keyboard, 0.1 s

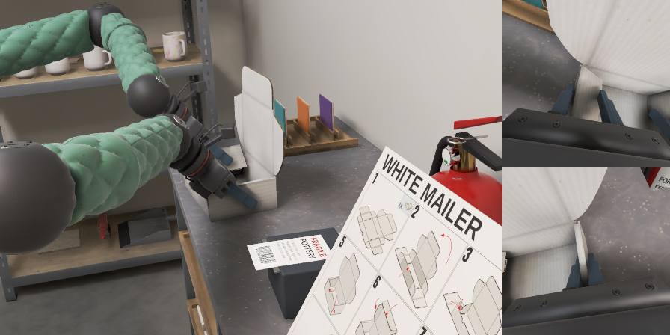R -40 502 1145, 65 72 23, 33 0 -95, 9. L -95 471 1319, 65 74 19, 33 -5 -94, 45. Base. Camera 1331, -3 36 93, 100 7 0

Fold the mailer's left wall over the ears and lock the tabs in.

R> s1 x9 L> a1 f4 w3 x1
